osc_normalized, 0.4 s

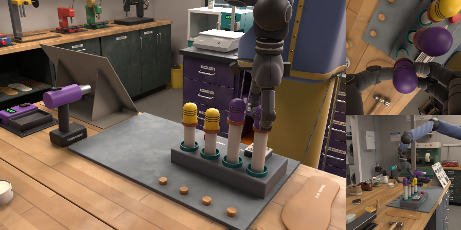R 727 187 1085, -6 0 -100, -86 -50 5, 29, tips 0 -26 158, 15 25 160, -15 25 160. Base. Camera 1459 473 1428, -73 -56 -39, -61 79 0

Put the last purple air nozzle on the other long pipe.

[0.000, 0.000, 0.000, 0.000, 0.000, 0.000, 0.54, 0.000, -0.100, 0.031, 0.000, 0.098, 0.037, 0.000, 0.103, 0.044, 0.000, 0.000, 0.000]
